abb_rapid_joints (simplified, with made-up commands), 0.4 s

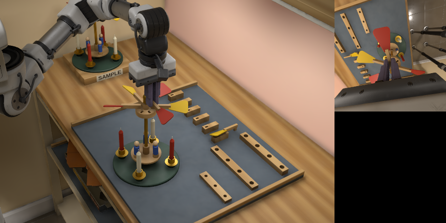R joints -30 108 67 116 -117 -102 -2, 565 -207 263, 0 1 -100, -100 1 0, 7. Torso joints 653. Base. Camera 69 -1061 973, 43 67 -60, 85 -52 2
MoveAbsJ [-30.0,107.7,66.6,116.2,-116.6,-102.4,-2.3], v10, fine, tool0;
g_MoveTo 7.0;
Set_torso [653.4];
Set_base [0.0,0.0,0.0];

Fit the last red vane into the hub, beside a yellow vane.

MoveAbsJ [-31.2,107.6,67.5,118.6,-116.7,-100.8,-2.1], v40, fine, tool0;
g_MoveTo 0.0;
Set_base [-0.2,0.0,0.0];
